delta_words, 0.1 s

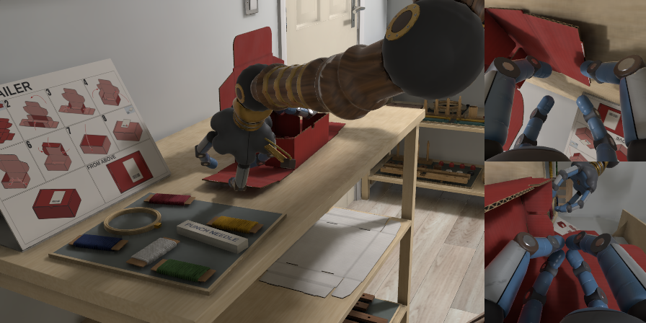R 90 366 1455, -49 8 -87, -64 -71 29, 10, tips 0 -15 179, 15 0 179, 0 15 179, -14 0 178. L -42 423 1197, -22 71 67, 7 70 -71, 63, tips 0 43 180, 40 0 179, 0 -39 179, -39 0 179. Base. Camera 485, -2 33 94, 100 5 0

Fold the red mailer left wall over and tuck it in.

R right 1 down 5 tipnear 3 tipleft 1 open 1t500499500i500500500m500500500r496498502 L right 3 up 12 away 6 tipaway 0 close 4t500495499i500500500m500499500r499500500 B500500500
